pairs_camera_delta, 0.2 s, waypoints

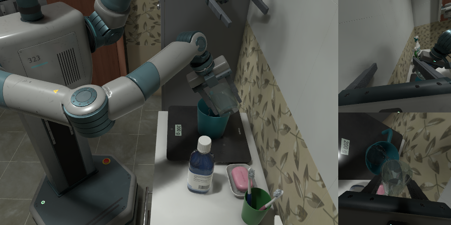R 192 -27 931, 50 64 57, 86 -46 -24, 75. L 251 -313 896, 43 80 -42, -90 38 -19, 128. Camera 786, 1 -75 -66

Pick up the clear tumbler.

R: position x=+0 y=+0 z=-1 rotation rx=-2.0 ry=+0.6 rz=-0.7 grip=-14 | L: position x=+0 y=+0 z=+0 rotation rx=+0.0 ry=+0.0 rz=-0.1
